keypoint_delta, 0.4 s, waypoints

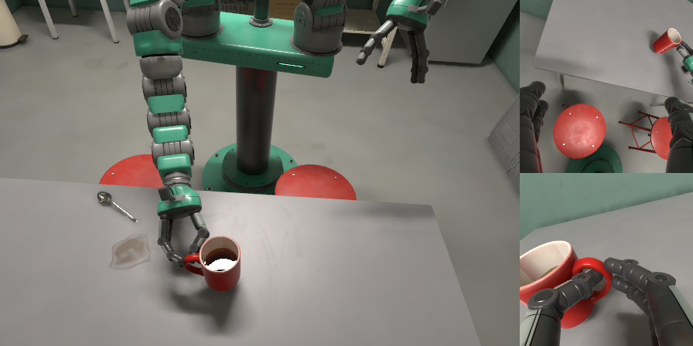R -121 630 325, 21 30 -93, -96 23 -14, 3, tips 0 -12 145, 12 5 145, -12 11 146. L 309 397 674, -21 78 -59, -96 -29 -4, 126, tips 0 75 145, 12 -74 147, -12 -74 147. Camera 717, 3 75 66, 100 -5 0

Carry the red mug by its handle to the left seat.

R500487501498501499506499500t500520489i500485492m500482492 L500500500
